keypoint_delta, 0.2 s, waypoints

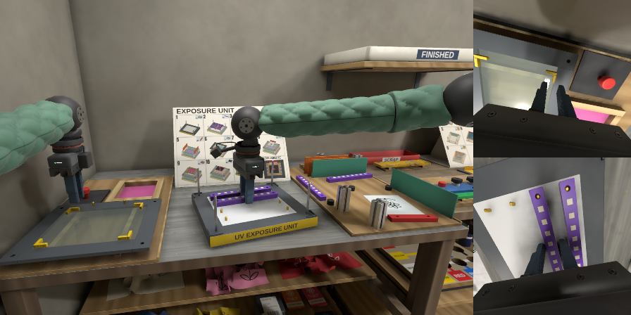R 28 309 669, -1 100 0, -32 0 95, 29. L -412 280 609, -1 100 0, -17 0 99, 20. Base. Camera 353, 0 28 96, 100 0 0

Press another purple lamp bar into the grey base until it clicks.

R501496499501500496497500505 L500500500 B500500500
